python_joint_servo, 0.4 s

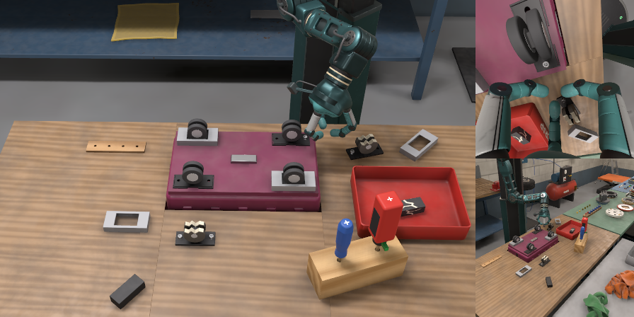R joints -80 4 100 -39 -92 -111, 209 322 75, 2 -2 -100, -100 -10 -1, 22, tips 0 -19 136, 17 10 136, -17 10 136. Torso joints 838. Base. Camera 1012 1067 1096, -41 -57 -72, -80 59 -1
arm.servo_j([-1.401, 0.076, 1.743, -0.687, -1.603, -1.944])
arm.gripper.move(0.022)
arm.move_thumb(0.000, -0.019, 0.136)
arm.move_index(0.017, 0.010, 0.136)
arm.move_middle(-0.017, 0.010, 0.136)
torso.move(0.838)
base.move(0.000, 0.000, 0.000)

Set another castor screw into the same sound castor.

arm.servo_j([-1.490, 0.188, 1.554, -0.713, -1.782, -1.601])
arm.move_thumb(0.000, -0.020, 0.136)
